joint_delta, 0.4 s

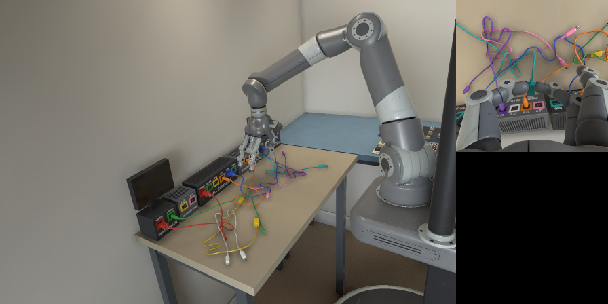R joints 43 25 51 103 -41 73 -86, 570 -14 102, -1 1 -100, 15 99 1, 10, tips 0 -19 157, 30 95 176, 0 15 160, -30 95 177. Torso joints 606. Base. Camera -143 940 653, 63 -67 -40, -76 -64 -13

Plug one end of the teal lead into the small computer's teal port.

R410593499452426486438490t500518489i500500500m500470479r500500500 B500500500
